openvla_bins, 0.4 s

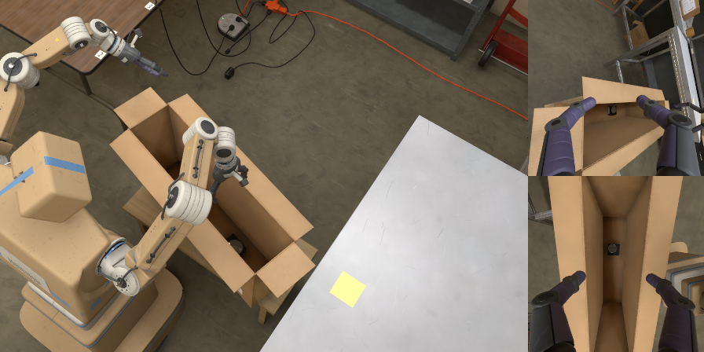R -105 41 1670, 2 55 84, -76 55 -35, 90, tips 0 -54 146, 0 53 147. L -344 -339 1825, 74 43 51, 49 16 -85, 60, tips 0 39 146, 0 -38 147. Camera 2411, 5 -46 -89

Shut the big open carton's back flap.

128 128 128 128 128 128 183 128 128 128 128 128 128 157 147 187 128 128 128 122 128 128 128 128 128 128
